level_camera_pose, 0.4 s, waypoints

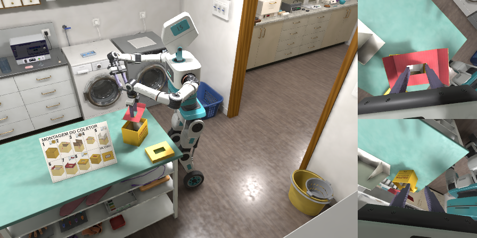R -418 1088 1809, 36 73 -58, 70 20 69, 50. L -312 1136 1540, -6 98 17, 22 -15 96, 51. Base. Camera 1348, 0 61 79, 100 -1 0
R396772702536573442570520569050 L422784635494598517522485596051 B500500500

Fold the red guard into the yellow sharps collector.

R396772702537573442570519569050 L423792629498599516534486593059
